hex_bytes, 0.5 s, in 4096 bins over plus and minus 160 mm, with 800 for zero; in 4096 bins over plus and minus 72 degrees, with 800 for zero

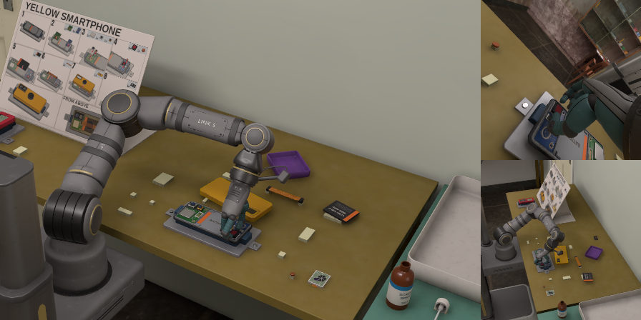R 38 961 1223, 0 100 0, -51 0 -86, 13, tips 14 21 91, 15 57 92, 6 37 57. Base. Camera 991, 3 53 85, 100 -6 0

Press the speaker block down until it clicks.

80588E7A476D7FC801DB58008008007F37FB8008007EC82F800800800
